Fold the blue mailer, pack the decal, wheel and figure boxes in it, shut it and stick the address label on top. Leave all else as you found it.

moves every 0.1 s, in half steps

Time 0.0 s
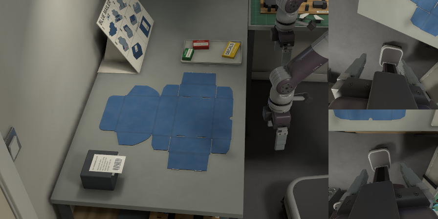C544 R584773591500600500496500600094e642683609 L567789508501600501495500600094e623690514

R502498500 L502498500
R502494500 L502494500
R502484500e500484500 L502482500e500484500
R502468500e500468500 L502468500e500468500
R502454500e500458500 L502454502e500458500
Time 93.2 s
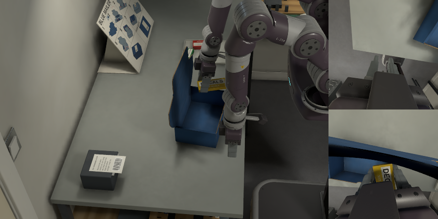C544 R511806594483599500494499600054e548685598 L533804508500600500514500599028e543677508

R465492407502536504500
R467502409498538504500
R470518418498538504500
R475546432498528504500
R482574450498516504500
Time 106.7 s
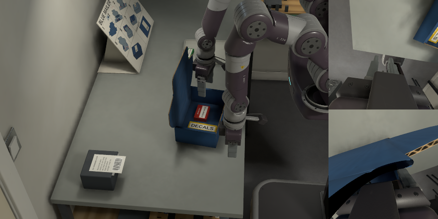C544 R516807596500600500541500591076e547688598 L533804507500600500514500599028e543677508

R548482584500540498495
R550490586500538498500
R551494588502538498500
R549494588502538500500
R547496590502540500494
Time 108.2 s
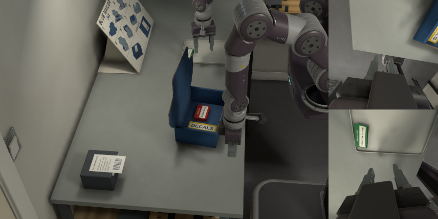C544 R516811664501600499600499507055e551696643 L533804508500600500514500599028e543677508

R446516578502538502500
R448516578502536500494
R448518576502536500500
R451516570502534502500
R468510548500524502500
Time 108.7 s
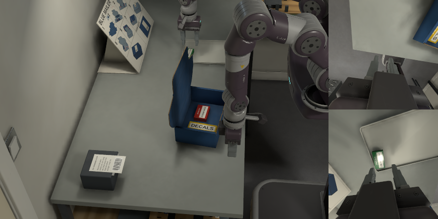C544 R503816683501600499597499476049e549715651 L533804508500600500514500599028e543677508

R486504521
R498500506502502502500
hold
hold
hold
hold
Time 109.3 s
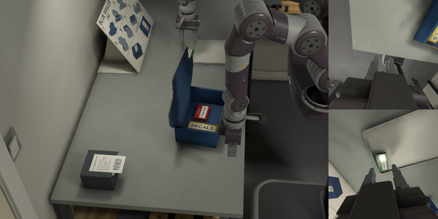C544 R502816684500600500596500474049e549719653 L533804508500600500514500599028e543677508

hold
R502496496
hold
hold
hold
R502536498
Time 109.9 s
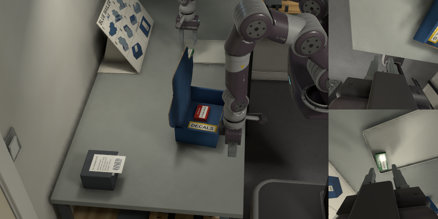C544 R502816684500600500596500474049e549719652 L533804508500600500514500599028e543677508

R502568496500502500500
R502570496
R500546498
R502528498
R504516498
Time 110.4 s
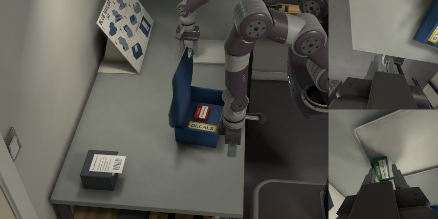C544 R502830684501600499596499473049e548732652 L533804508500600500514500599028e543677508

R508506497
R516502495
R525498494
R527498492
hold
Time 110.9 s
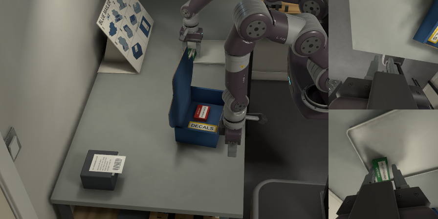C544 R506831683500600500596500473049e549728653 L533804508500600500514500599028e543677508

R504502498
R498508500
R498512500
R500508500
hold
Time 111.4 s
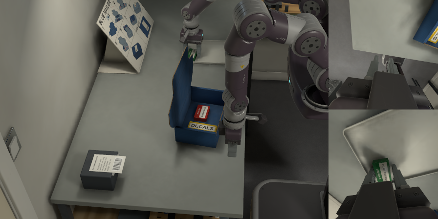C544 R506834683500600500596499473049e549731653 L533804508500600500514500599028e543677508

hold
R502498498500500500494
hold
hold
R502496498500500500493
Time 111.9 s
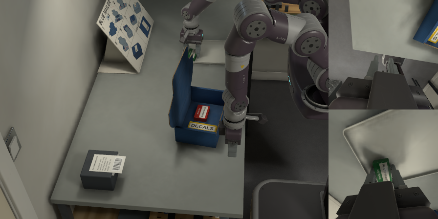C544 R506834683500600500596499473043e549731653 L533804508500600500514500599028e543677508

hold
hold
R502498498
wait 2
R502484498
R502464498
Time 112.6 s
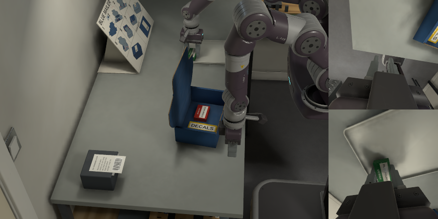C544 R506832683500600500596500473039e549730653 L533804508500600500514500599028e543677508

R504432494
R509410485500498500500
R521408465500488500500
R536424447500478498500
R545448431500470498500
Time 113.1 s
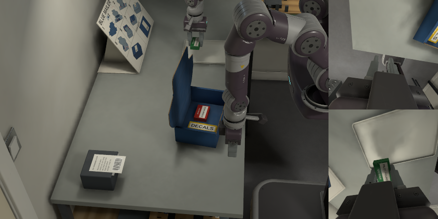C544 R511812675500600501599500483039e550706650 L534804508500600500514500599028e543677508

R552466420498466498500
R555478416498466498500
R555482416498466498500
R555484416498466500500
R555484414498466500500
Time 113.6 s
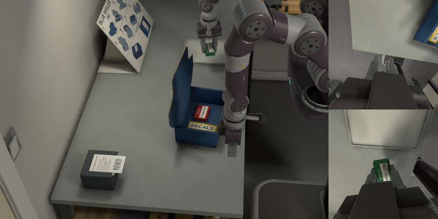C544 R524807653500600500599500514039e554690639 L534804508500600500514500599028e542677508

R555484414500466498500
R549486411500466498500
R533488408498464500500
R517488403498462500500
R499492402498462500500
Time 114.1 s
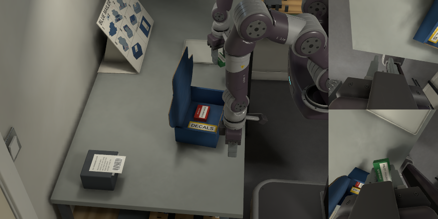C544 R533804630500600501589500545039e555682625 L534804508500600500514500599028e542677508

R483494404498464500500
R471498406498466500500
R463498407498466500500
R459498409498466500500
R459498409498466500500
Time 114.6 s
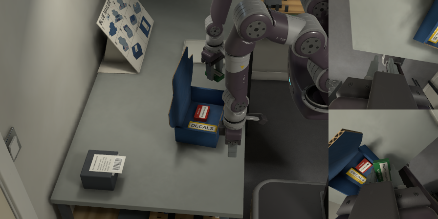C544 R524804606501600501572499570039e552682608 L534804508500600500514500599028e542677509

R459500409498466500500
R457500408498466500500
R457498408498466502500
R459498409498466502500
R459504409500464502500
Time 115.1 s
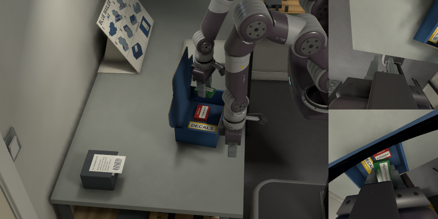C544 R513804582501600501547499588039e549687592 L534804507500600500514500599028e542677509

R461514411500464500500
R466536423498470500500
R471562438498476502500
R483586461498486502500
R493596481
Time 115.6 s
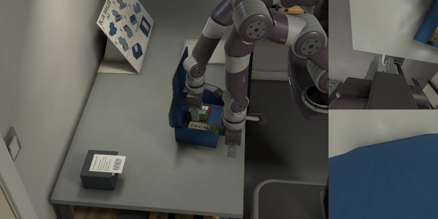C544 R505818566501600501528499596039e545704581 L533804507500600500514500599028e543677508

R500582496
R502558500
R502536500
R502520502500500502511
R502508502
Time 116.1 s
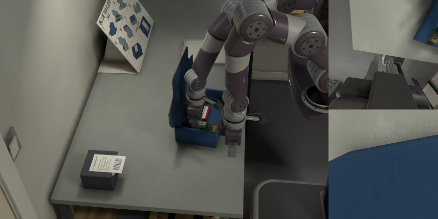C544 R505830566500600501528499596050e542716580 L533804507500600500514500599028e543677508

hold
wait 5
R502498504
hold
hold
hold
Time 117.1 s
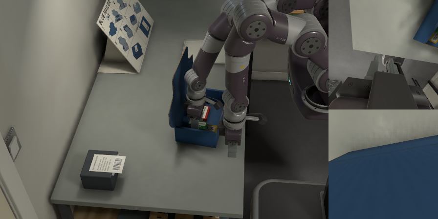C544 R505831566500600501528499596050e542716580 L533804507500600500514500599028e543677508

R502456502 L491490509500516500500
R504416502 L483482519500532500500
R505406508 L480480523500534500500
R509420517 L485482519498530500500
R508430523500496498497 L483482517498528500500
